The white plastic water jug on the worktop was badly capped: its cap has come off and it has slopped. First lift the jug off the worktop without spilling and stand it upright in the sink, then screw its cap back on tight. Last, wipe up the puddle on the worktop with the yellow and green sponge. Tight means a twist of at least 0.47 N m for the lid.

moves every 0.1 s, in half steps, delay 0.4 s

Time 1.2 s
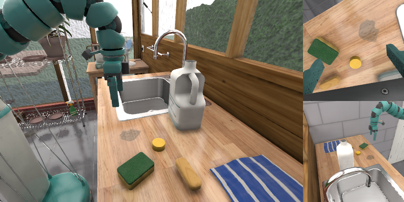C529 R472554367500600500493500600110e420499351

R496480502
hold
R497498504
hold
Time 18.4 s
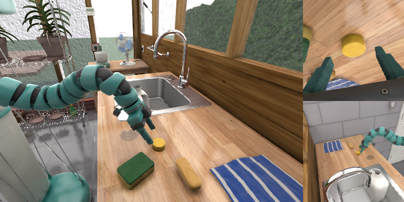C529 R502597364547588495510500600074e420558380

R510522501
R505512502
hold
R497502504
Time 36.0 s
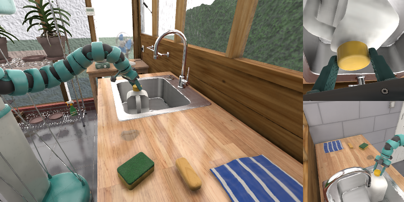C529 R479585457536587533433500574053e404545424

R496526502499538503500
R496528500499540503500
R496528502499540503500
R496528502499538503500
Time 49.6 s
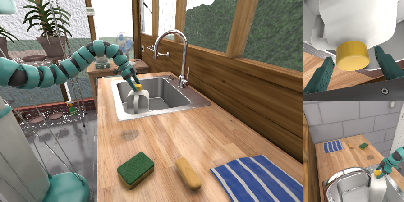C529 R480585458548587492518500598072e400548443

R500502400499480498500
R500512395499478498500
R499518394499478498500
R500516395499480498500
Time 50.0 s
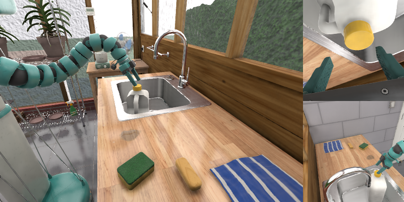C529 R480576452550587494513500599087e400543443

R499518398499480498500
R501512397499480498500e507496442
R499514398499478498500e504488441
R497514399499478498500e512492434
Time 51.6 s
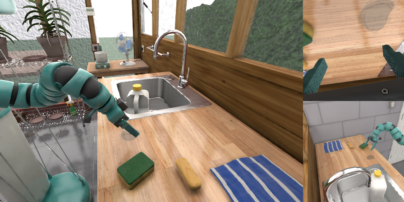C529 R481588364548584527452500587098e409554380

R496508413501482497500
R496504427501486497500e484472383
R495504450502490499500e483472411
R497500470499494498500e489476442
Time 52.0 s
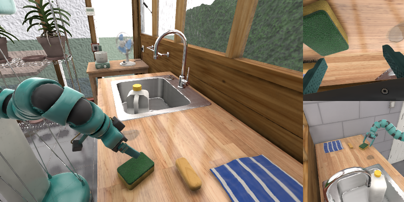C529 R482591343543583535438500578098e410554353

R499498489
hold
hold
R499496503500500500500
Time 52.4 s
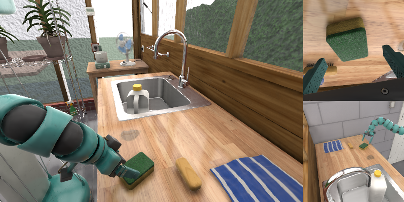C529 R481593329540582540431499572098e407550330

hold
R499502503
R504508507e500498491
R509518513e500494487
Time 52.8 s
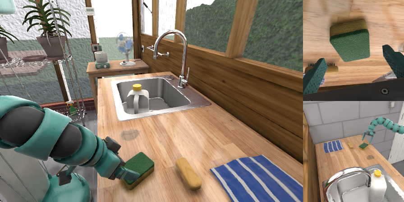C529 R481593328540582540430500571098e406548327

R515532519500502500500e502496487
R520544523e507502492
R522548524
R519538519
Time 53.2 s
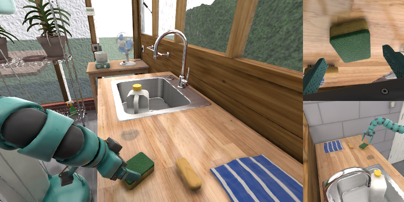C529 R482595328541582540430500571098e406548326

R510528515
R506512511
hold
R497500504
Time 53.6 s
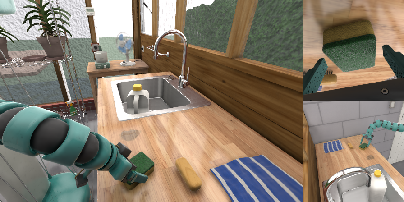C529 R487604333540583540430499572098e408548325

R496500502500500500493
hold
hold
hold
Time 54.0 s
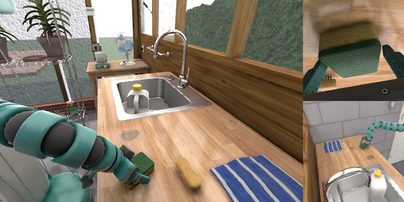C529 R489607334541582539431500572098e409549325

R497498504500500500493
hold
R496498502500500500493
hold
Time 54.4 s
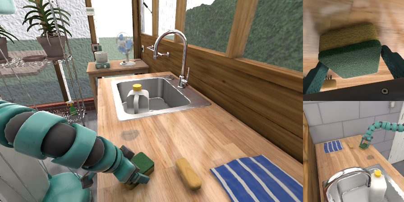C529 R489607334541582540431500572091e409549325

R496498502499500498493
hold
R497496504500500500493
hold
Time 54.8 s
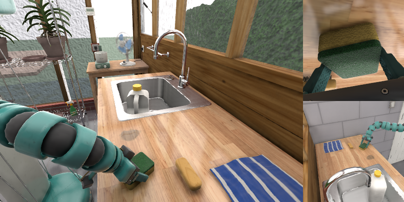C529 R489607334540582540431499572077e409549325

R496498502500500500493
hold
R496498502500500500493
hold
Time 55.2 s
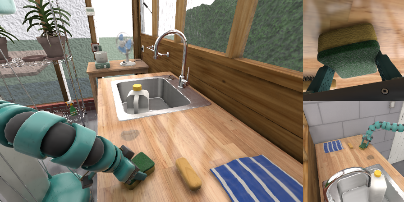C529 R489607334541582540431500572064e409549326

R497500504500500500495
hold
hold
hold
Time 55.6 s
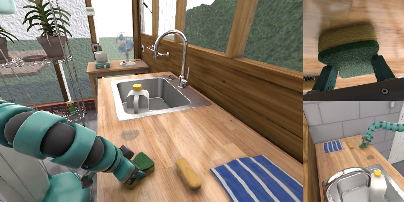C529 R489607334541582540431500572052e409549325

R497490504
R497478506
R493466520500504500500
R490460535500510500500e487496543
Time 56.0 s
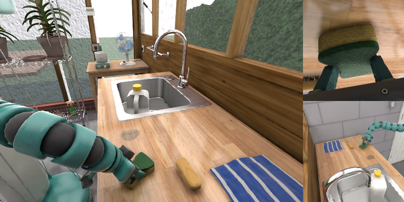C529 R489607334541582540431500572049e409549325

R487470543499512498500
R486488546500510500500
R491494542500508500500e498516572
R490498540500508500500e508524585
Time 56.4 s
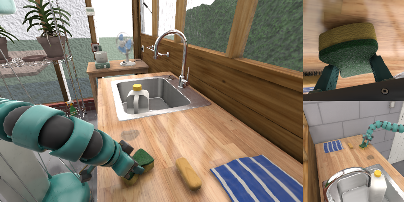C529 R488603336541582539431499573049e408549328

R488502545500512500497e507524596
R482502555498514501496e503518610
R482500562498516501508e501516614
R480502568498516501497e497518611
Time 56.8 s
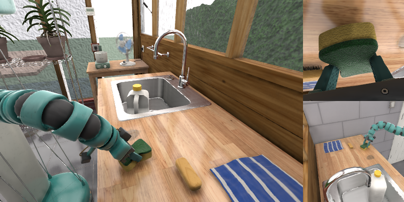C529 R486599345545582536438500578048e406550342

R481504570498516501500
R482508567498516501500
R485520552497512499500
R490528533497508499500
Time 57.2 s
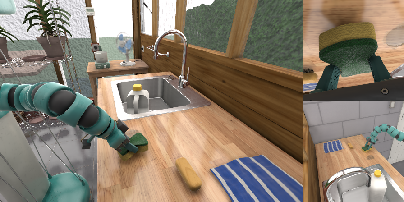C529 R482600356548582531447499585046e407554365

R495528516
R498518505e498556492
R499508503500500500500
R501500502
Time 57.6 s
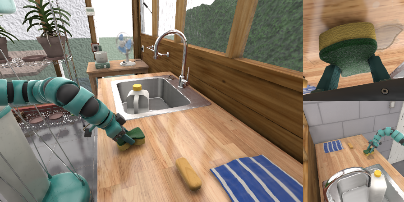C529 R479604368551582525456500590044e403557384

hold
R496502502
R496502505
R492502514
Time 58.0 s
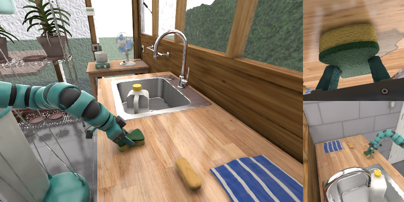C529 R479607369551582524457500590044e402565385

R487502526
R480502543
R475502555
R473502558
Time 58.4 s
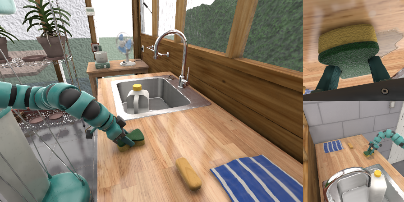C529 R479607369551582525457500590044e402565385

R473502558
R473502558
R480502559
R503502551
